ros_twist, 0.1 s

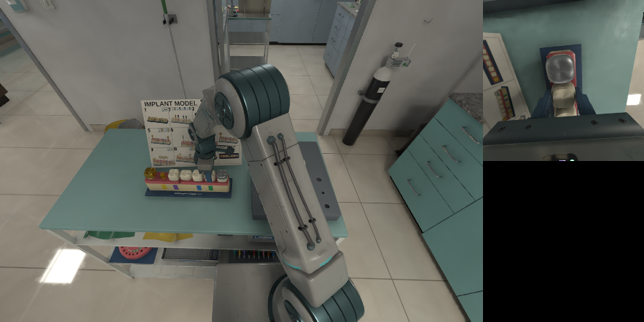R 500 266 96, -1 0 -100, -100 5 1, 41. Base. Camera 2 149 736, 66 -1 -75, -2 -100 0

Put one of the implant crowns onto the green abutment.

twist: {linear: {x: 0.000, y: 0.000, z: 0.000}, angular: {x: 0.00, y: 0.00, z: 0.00}}
gripper: {position: 0.054}
cmd_vel: {linear: {x: 0.000, y: 0.000}, angular: {z: 0.00}}
